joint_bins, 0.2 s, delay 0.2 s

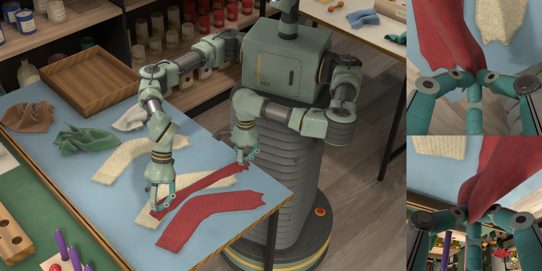R joints 94 23 -90 66 -126 86 131, 711 -149 120, 40 7 -91, 31 93 21, 2, tips 0 -10 145, 7 4 143, -8 4 143. L joints 99 15 -90 110 -117 109 -55, 412 6 121, 0 0 -100, -41 -91 -1, 0, tips 0 11 145, 6 -4 143, -5 -2 142. Torso joints 278. Base. Camera 1600 472 1315, -68 -35 -65, -44 90 -2

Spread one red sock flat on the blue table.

126 138 128 138 127 126 129 0 128 128 128 128 128 128 128 128 128 122 119 133 125 122 132 132 0 128 128 128 128 128 128 128 128 128 131 128 128 128
